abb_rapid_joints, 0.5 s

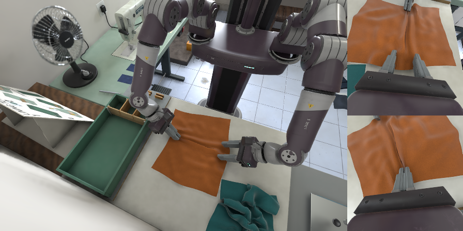R joints 9 54 12 81 -125 -51 -135, 535 -122 20, 7 63 -77, 99 -11 0, 2. L joints 7 42 47 50 -123 -63 -136, 525 74 25, 0 -75 -66, -100 2 -2, 46. Torso joints 691. Base. Camera 814 15 657, -49 -25 -84, -39 92 -4
T_ROB_R: MoveAbsJ [9.2,53.7,12.4,80.8,-125.1,-51.1,-135.4], vmax, fine, tool0;
T_ROB_R: g_MoveTo 2.2;
T_ROB_L: MoveAbsJ [6.5,42.3,47.3,50.4,-123.2,-63.5,-135.8], vmax, fine, tool0;
T_ROB_L: g_MoveTo 46.1;
Set_torso [690.9];
Set_base [0.0,0.0,0.0];

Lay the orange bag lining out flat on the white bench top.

T_ROB_R: MoveAbsJ [9.2,54.1,12.4,80.5,-125.2,-51.1,-135.2], vmax, fine, tool0;
T_ROB_R: g_MoveTo 1.5;
T_ROB_L: MoveAbsJ [6.6,44.0,47.1,49.4,-123.0,-63.3,-136.2], vmax, fine, tool0;
